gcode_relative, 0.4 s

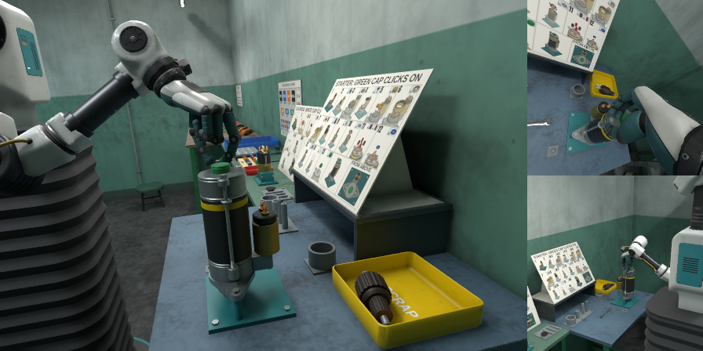R 488 -408 255, 5 -5 -100, 86 -50 7, 17, tips 15 31 124, 24 63 125, 6 62 125, -10 41 62, -22 40 56. Base. Camera 461 -973 361, 18 95 -25, 98 -20 -7

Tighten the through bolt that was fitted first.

G91 G1 X-0.7 Y0.0 Z0.3 A-1.8 B2.2 C41.2 S15.9
M100 (ring) 0.1 -0.4 2.5
M100 (little) -0.5 -0.1 3.0
